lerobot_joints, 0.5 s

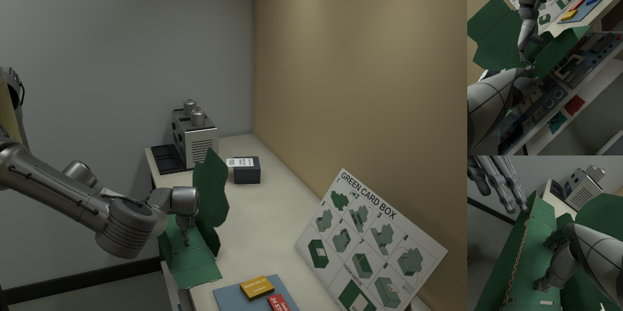R joints 53 41 -83 100 64 -33 -6, 565 -43 838, 1 1 -100, 22 98 1, 80, tips 11 3 134, 25 99 135, 6 100 135, -11 100 131. L joints -4 19 -61 126 -22 -83 48, 358 40 856, 1 0 -100, -97 23 -1, 42, tips 30 -105 101, 29 -155 104, 4 -171 103, -19 -158 103. Torso joints 840. Base. Camera 376 -1119 1651, 29 85 -43, 95 -32 -1
{"right_j1.pos": 53.1, "right_j2.pos": 40.9, "right_j3.pos": -83.0, "right_j4.pos": 99.6, "right_j5.pos": 63.9, "right_j6.pos": -33.2, "right_j7.pos": -6.4, "right_grip.pos": 77, "right_thumb_x.pos": 10.9, "right_thumb_y.pos": 3.4, "right_thumb_z.pos": 134.0, "right_index_x.pos": 24.8, "right_index_y.pos": 99.1, "right_index_z.pos": 135.4, "right_middle_x.pos": 6.3, "right_middle_y.pos": 100.0, "right_middle_z.pos": 135.3, "right_ring_x.pos": -11.1, "right_ring_y.pos": 99.7, "right_ring_z.pos": 131.0, "left_j1.pos": -3.6, "left_j2.pos": 18.7, "left_j3.pos": -61.3, "left_j4.pos": 126.2, "left_j5.pos": -22.4, "left_j6.pos": -82.7, "left_j7.pos": 47.8, "left_grip.pos": 41, "left_thumb_x.pos": 30.4, "left_thumb_y.pos": -104.6, "left_thumb_z.pos": 101.1, "left_index_x.pos": 29.2, "left_index_y.pos": -155.0, "left_index_z.pos": 104.3, "left_middle_x.pos": 3.8, "left_middle_y.pos": -171.0, "left_middle_z.pos": 102.7, "left_ring_x.pos": -19.4, "left_ring_y.pos": -158.5, "left_ring_z.pos": 103.3, "t1.pos": 840.4, "forward.pos": 0.0, "left.pos": 0.0, "turn_left.pos": 0.0}

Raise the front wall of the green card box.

{"right_j1.pos": 53.1, "right_j2.pos": 40.1, "right_j3.pos": -84.0, "right_j4.pos": 97.6, "right_j5.pos": 65.9, "right_j6.pos": -32.7, "right_j7.pos": -8.8, "right_grip.pos": 81, "right_thumb_x.pos": 10.9, "right_thumb_y.pos": 2.8, "right_thumb_z.pos": 134.2, "right_index_x.pos": 24.7, "right_index_y.pos": 98.9, "right_index_z.pos": 135.2, "right_middle_x.pos": 8.2, "right_middle_y.pos": 105.9, "right_middle_z.pos": 136.3, "right_ring_x.pos": -11.1, "right_ring_y.pos": 99.2, "right_ring_z.pos": 131.0, "left_j1.pos": -11.3, "left_j2.pos": 22.7, "left_j3.pos": -66.2, "left_j4.pos": 120.3, "left_j5.pos": -38.7, "left_j6.pos": -67.2, "left_j7.pos": 57.8, "left_grip.pos": 38, "left_thumb_x.pos": 30.6, "left_thumb_y.pos": -104.7, "left_thumb_z.pos": 101.2, "left_index_x.pos": 29.7, "left_index_y.pos": -154.5, "left_index_z.pos": 104.9, "left_middle_x.pos": 4.4, "left_middle_y.pos": -166.5, "left_middle_z.pos": 109.1, "left_ring_x.pos": -19.5, "left_ring_y.pos": -158.6, "left_ring_z.pos": 103.3, "t1.pos": 840.0, "forward.pos": -0.1, "left.pos": 0.0, "turn_left.pos": 0.0}
